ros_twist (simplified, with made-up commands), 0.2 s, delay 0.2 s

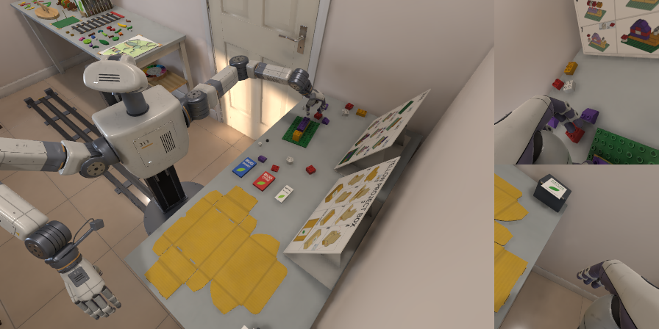R 463 -376 130, 0 0 -100, 100 0 0, 96, tips 15 -12 123, 21 106 124, 4 106 125, -13 107 122, -28 104 102. L 328 714 86, 1 -1 -100, -36 -93 0, 47, tips 15 -16 124, 24 -78 125, 7 -78 125, -10 -41 66, -21 -39 60. Base. Camera 882 -186 930, -48 40 -78, 66 75 -2

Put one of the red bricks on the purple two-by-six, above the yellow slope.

right_twist: {linear: {x: 0.000, y: 0.000, z: 0.000}, angular: {x: 0.00, y: 0.00, z: 0.00}}
right_gripper: {position: 0.096}
right_thumb: {thumb_x: 0.000, thumb_y: 0.000, thumb_z: 0.000}
right_index: {index_x: 0.000, index_y: 0.000, index_z: 0.000}
right_middle: {middle_x: 0.000, middle_y: 0.000, middle_z: 0.000}
right_ring: {ring_x: 0.000, ring_y: 0.000, ring_z: 0.000}
right_little: {little_x: 0.000, little_y: 0.000, little_z: 0.000}
left_twist: {linear: {x: -0.020, y: 0.113, z: -0.078}, angular: {x: -0.01, y: 0.02, z: 0.68}}
left_gripper: {position: 0.047}
left_thumb: {thumb_x: 0.000, thumb_y: 0.000, thumb_z: 0.000}
left_index: {index_x: 0.000, index_y: 0.000, index_z: 0.000}
left_middle: {middle_x: 0.000, middle_y: 0.000, middle_z: 0.000}
left_ring: {ring_x: 0.000, ring_y: 0.000, ring_z: 0.000}
left_little: {little_x: 0.000, little_y: 0.000, little_z: 0.000}
cmd_vel: {linear: {x: 0.000, y: 0.000}, angular: {z: 0.00}}
